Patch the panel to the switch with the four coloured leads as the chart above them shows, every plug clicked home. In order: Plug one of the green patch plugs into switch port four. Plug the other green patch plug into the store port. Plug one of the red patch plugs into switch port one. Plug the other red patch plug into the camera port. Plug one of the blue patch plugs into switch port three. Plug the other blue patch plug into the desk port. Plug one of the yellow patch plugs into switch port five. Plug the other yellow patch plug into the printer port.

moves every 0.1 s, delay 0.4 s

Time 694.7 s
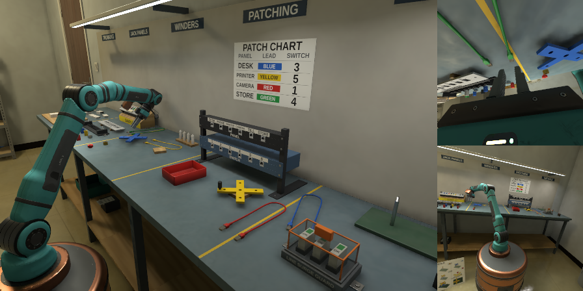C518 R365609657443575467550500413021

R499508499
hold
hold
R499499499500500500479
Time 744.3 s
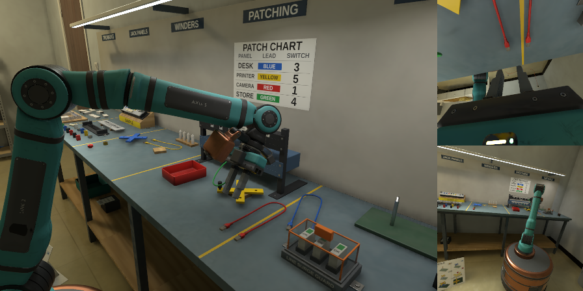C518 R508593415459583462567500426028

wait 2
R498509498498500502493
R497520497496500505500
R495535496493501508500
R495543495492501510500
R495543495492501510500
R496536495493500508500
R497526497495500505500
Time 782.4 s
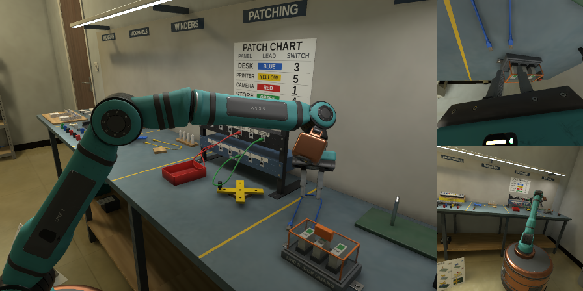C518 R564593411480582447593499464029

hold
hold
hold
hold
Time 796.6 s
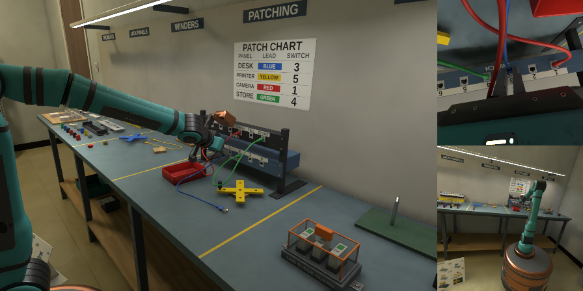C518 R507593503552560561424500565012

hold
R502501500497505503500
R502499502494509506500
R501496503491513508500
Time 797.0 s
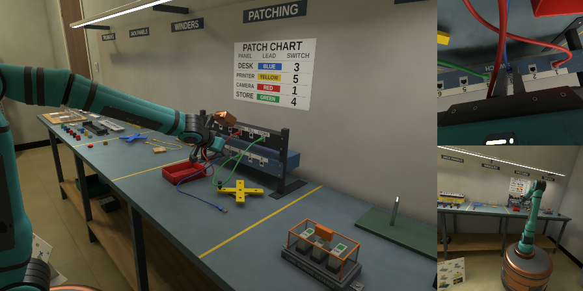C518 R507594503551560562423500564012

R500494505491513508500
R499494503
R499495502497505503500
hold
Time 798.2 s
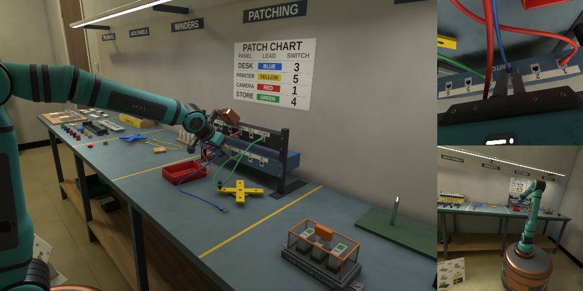C518 R508593504553571546434500575012

R502498502500499500510
R500498501500500500507
hold
hold
R498500498
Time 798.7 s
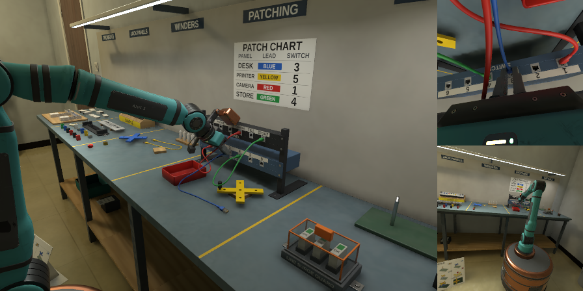C518 R508593505553570547434500575012

R495503495501499499500
R491506492503499497500
R488508489504500495500
R488508489504500494500
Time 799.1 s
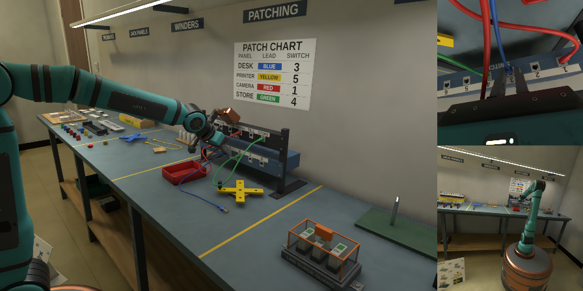C518 R509593505554570547434500575019

R491505491
R495502495502500498500
hold
R499499499501500500481
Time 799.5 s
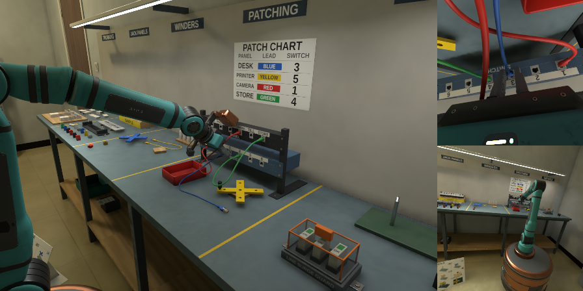C518 R506595503556567549434500575019

hold
hold
hold
R499498499
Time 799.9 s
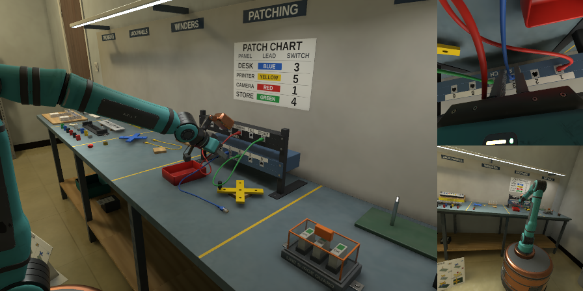C518 R505596501557564551434500575019

R502498502
R505498504
R507499506
R508499507
R508499507
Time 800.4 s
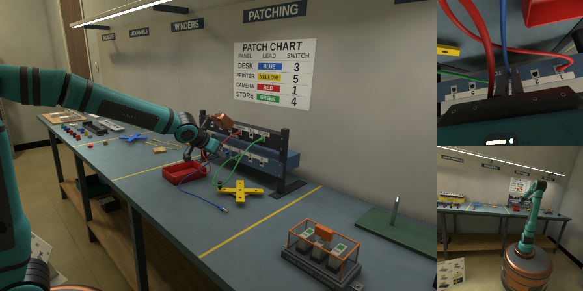C518 R505596502557564551434500575007

R508500507
R506499506
R507499506
hold
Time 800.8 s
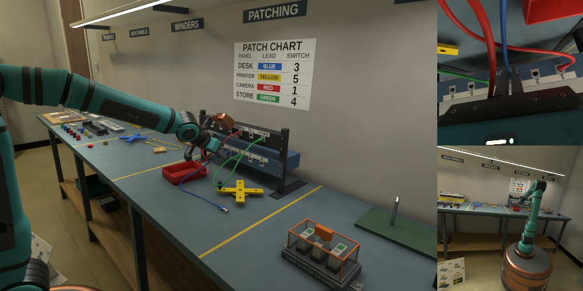C518 R506596503557565551434500575007

hold
R504498504
R501498501
R499498500
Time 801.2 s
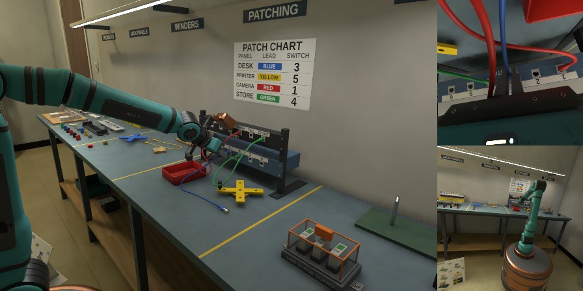C518 R506596503557565550434500575007

R498498498
hold
R498497498
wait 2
R498497499500500499521
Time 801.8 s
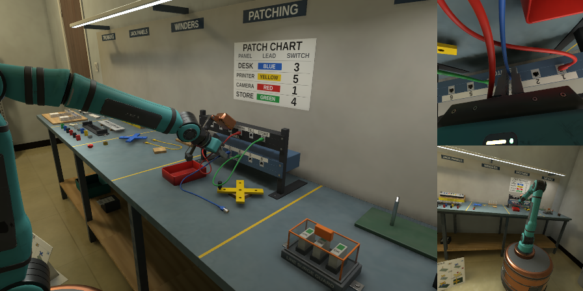C518 R506596503557565551434500575007

hold
hold
R499499499500500500500
R495495496
R489487490
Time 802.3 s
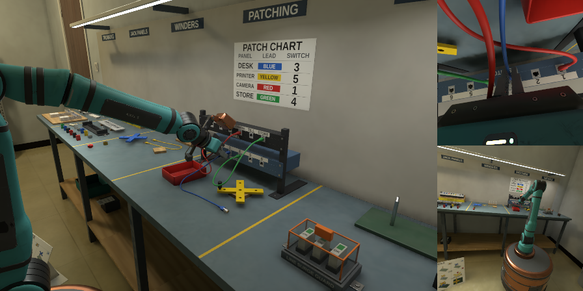C518 R506596503557564551434500575027

R480473483
R474459476
R470447472500501500500
R470441469500503500500
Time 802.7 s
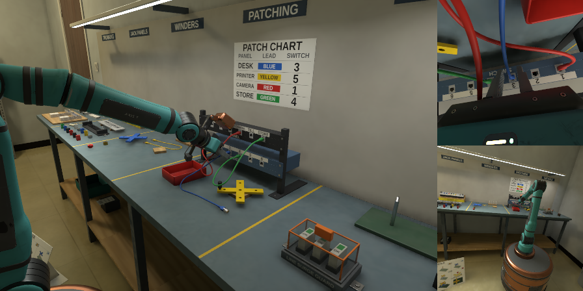C518 R506596502557564551434500575028

R475449466500508501500
R483467462499515502500
R491487460499521502500
R496502460499525502500
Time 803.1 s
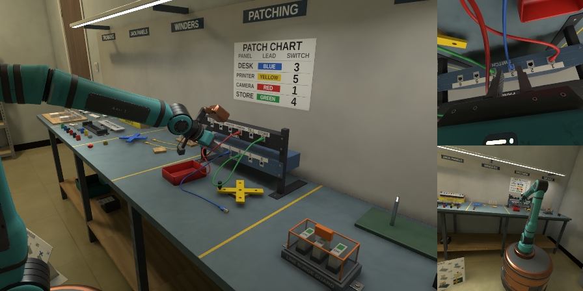C518 R498583495558564551434500575028

R499510461499526502500
R500513461499526502500
R501515461499526502500
R501516461499526502500
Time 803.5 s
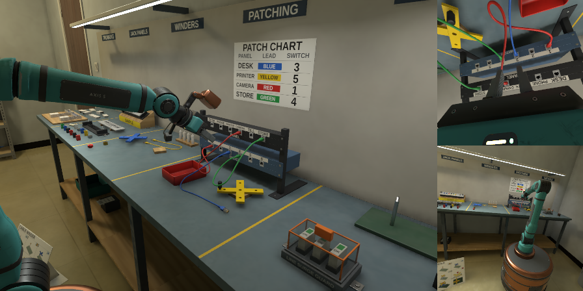C518 R493573484564566541447499585028

R500516462499527502500
R500515462499527502500
R499515462499527503500
R499516462499526503500
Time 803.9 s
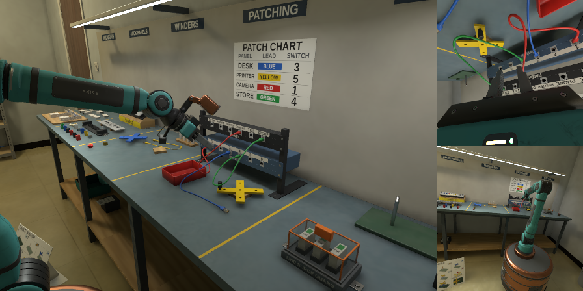C518 R493578472571568521472499596028

R499516462500526503500
R498516462500526503500
R498516463500526503500
R497516463500526503500
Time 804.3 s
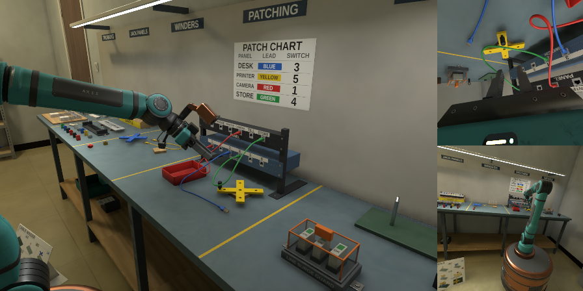C518 R493583460572570500501499600028

R497516463500526502500
R497516464500526502500
R497514468500523502500
R497511475500518502500
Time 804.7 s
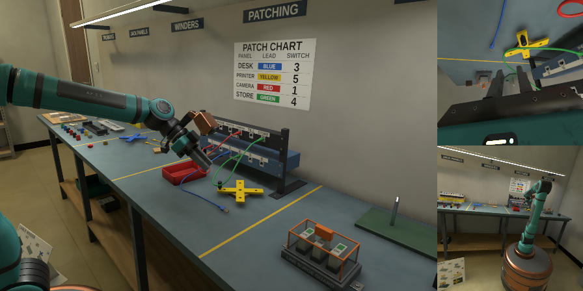C518 R492588448567572481528499596028

R497507483500512502500
R498503490
hold
hold
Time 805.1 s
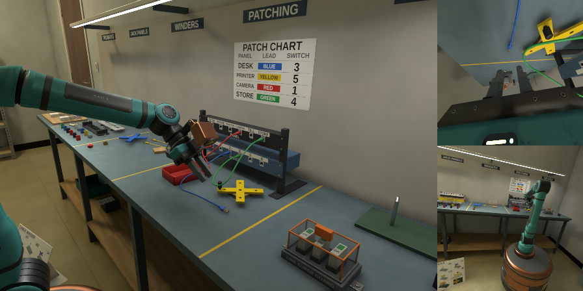C518 R492593438558573465553499585028

hold
hold
hold
hold
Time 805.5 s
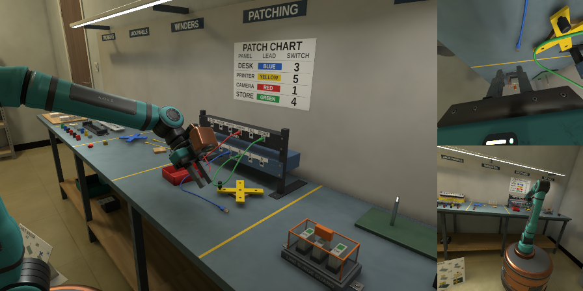C518 R491594434554574460559500580028

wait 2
R505508500502503498493
R512517500503507496500
R521530501505511493500
R527538502507514491500
R527538502507514490500
R523534502506512492500
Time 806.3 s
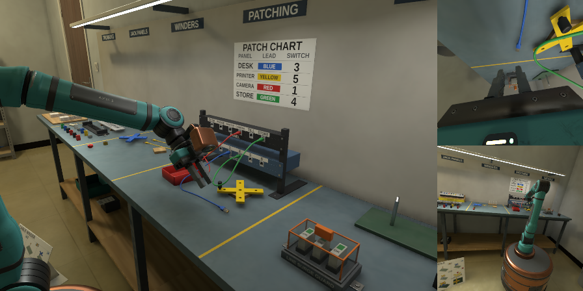C518 R492595435554574460561499580021

R515525501504508494500
R507518500
R502513499
R500511499
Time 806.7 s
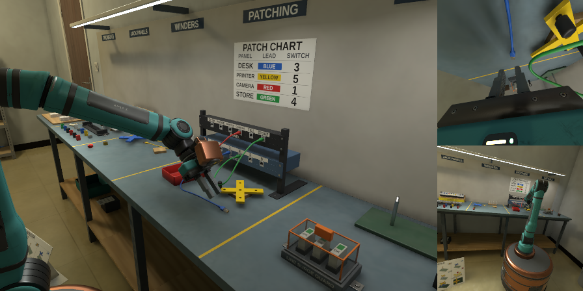C518 R500607435555572457571488570021

hold
hold
R499501499
R499500499500500500479
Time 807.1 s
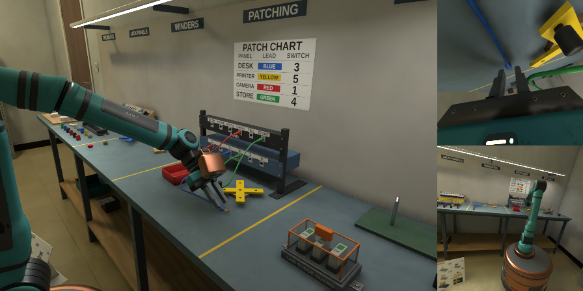C518 R503613436555571456574483566021

hold
hold
hold
hold
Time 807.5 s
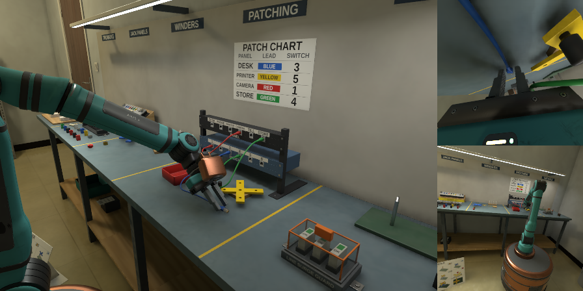C518 R503615436555571456574483566021

hold
R490492497498498502500
R480484496495495504500
R468473496492490506500
R460464499490485507500
R459459508491481506500
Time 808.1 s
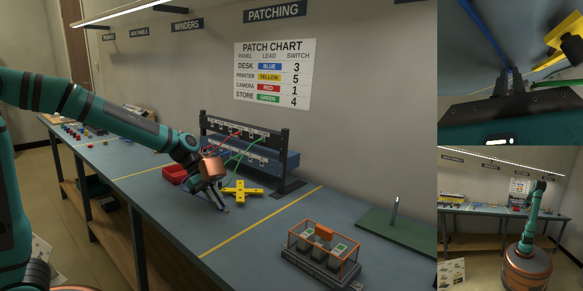C518 R503615435555571456574484566012

R462456517493478505500
R467457528496476503500
R472457534498475502500
R474457538500474500500
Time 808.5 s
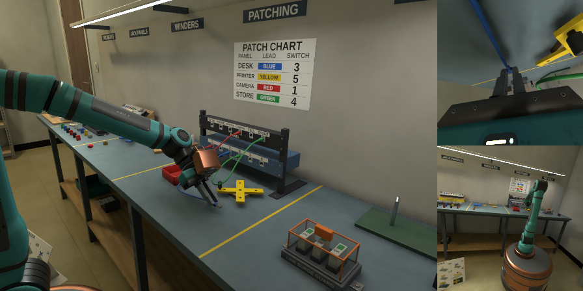C518 R494607435556570456566494575012

R475457539501474500500
R475457540501474500500
R476458541501474500500
R478461542501475500500
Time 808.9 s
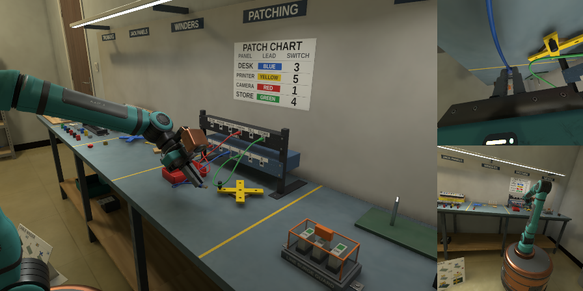C518 R484594444563571468545501589012

R482465543501475499500
R488471545501474499500
R494478548501474499500
R500484550501474499500
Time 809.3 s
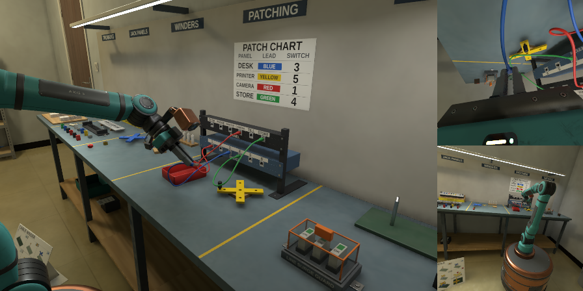C518 R476581456569571486519501598012

R504488551502474498500
R506491551502474498500
R507491552502474498500
R507491552502474498500
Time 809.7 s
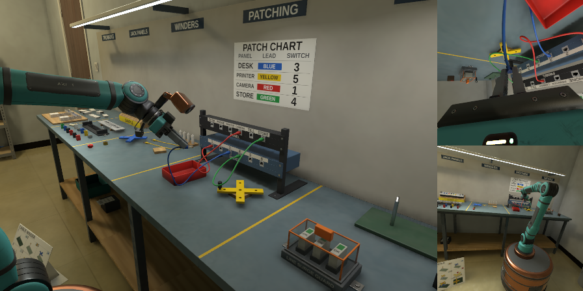C518 R472572471571570506491500600012

R506491552502475498500
R506491552502475498500
R506492551502475498500
R508494550502476499500
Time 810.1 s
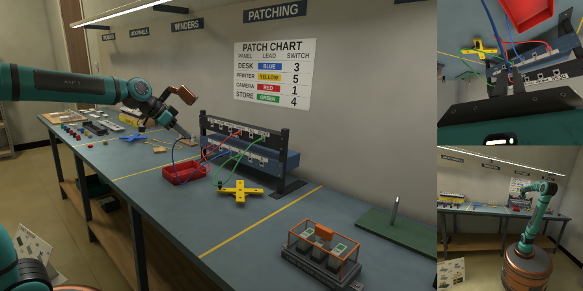C518 R474569487568569526464500593012

R511496547502479499500
R516500541501485499500
R520505534501490499500
R521507527
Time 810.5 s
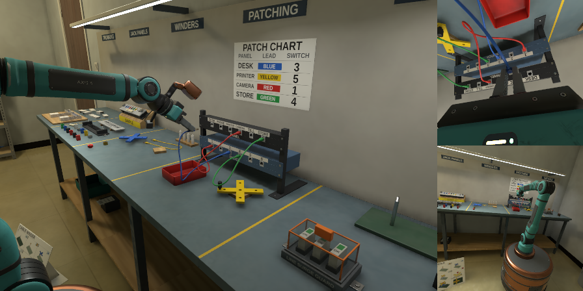C518 R475567504559567544440500580012

R520508521
R514505513
hold
hold
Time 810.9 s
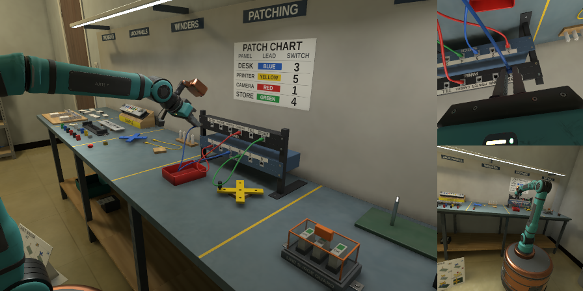C518 R480567517551566554427500569012

hold
hold
hold
hold
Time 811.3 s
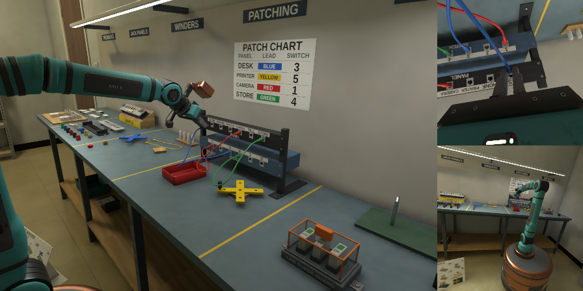C518 R485570521551566555426500568012

R502498502502498499500
R506498504503496497500
R508498506503496497500
R508498506502497498500
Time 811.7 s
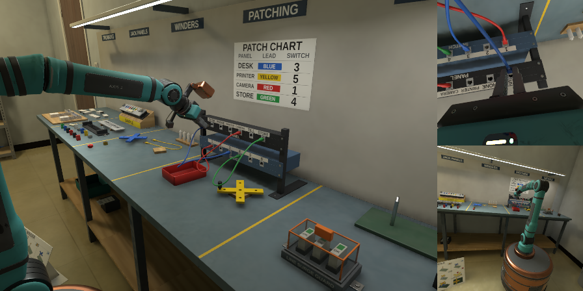C518 R485570521551566555426500568012

R506498505
R505498504
R503499502
R502499500
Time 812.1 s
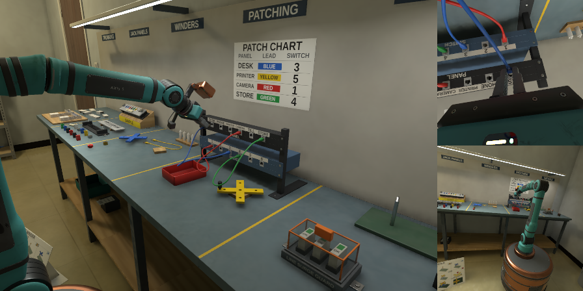C518 R487570523550563558424500565012

R502500499
R502501498
R502502498
R502502499500501500500
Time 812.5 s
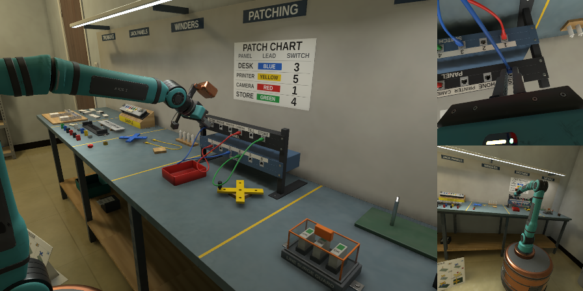C518 R489570524550563559424500565012

R500499500497504503500
R500497502494508505500
R499496503492511508500
R499494504492512508500
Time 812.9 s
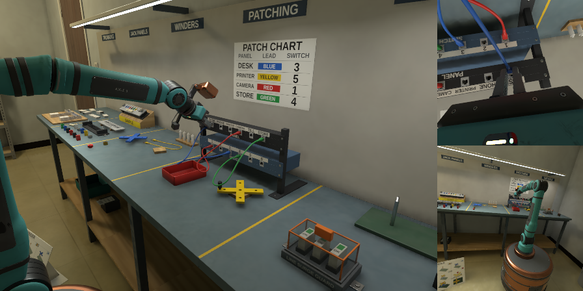C518 R489570524550563559424500565012

R499495502494510506500
R499495501496506504500
R499496500
hold
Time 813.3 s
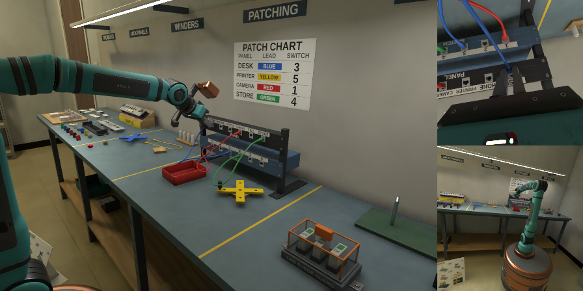C518 R490570525551569552429500570012

hold
hold
R501497501
R503498503
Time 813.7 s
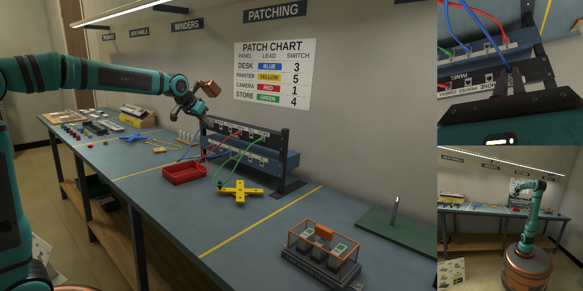C518 R490569525550574544434500575012

R502498502
R501498501501500499510
R499497499501500499507
hold
hold
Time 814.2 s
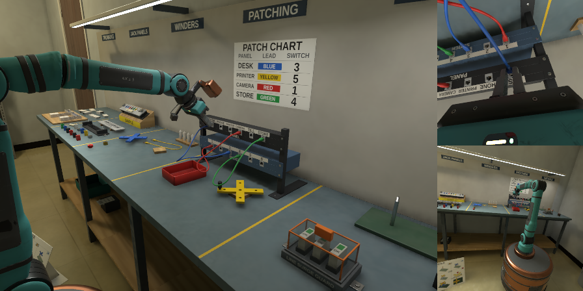C518 R490569526550574544434500575012

R498499498
R496501497502500498500
R494503495503500496500
R491504492505500494500
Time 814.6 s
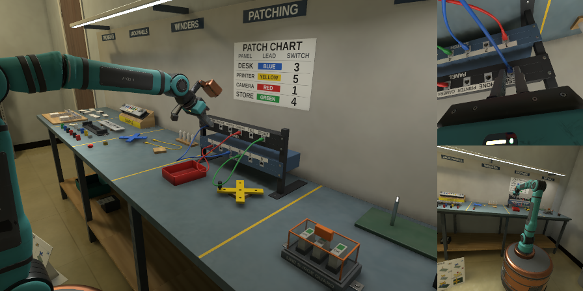C518 R490569526551574545434500575019

R490506491505499494500
R490505491505499494500
R492504492505500495500
R494503495
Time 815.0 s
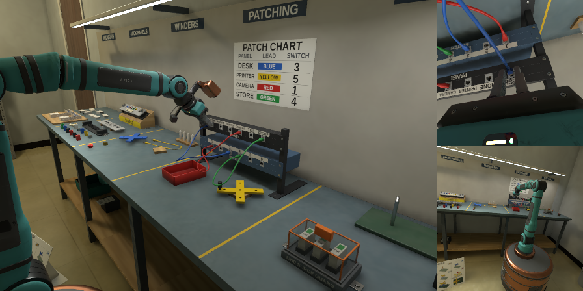C518 R489570525553571546434500575019

R496500497502500498500
hold
R499499499500500499481
hold
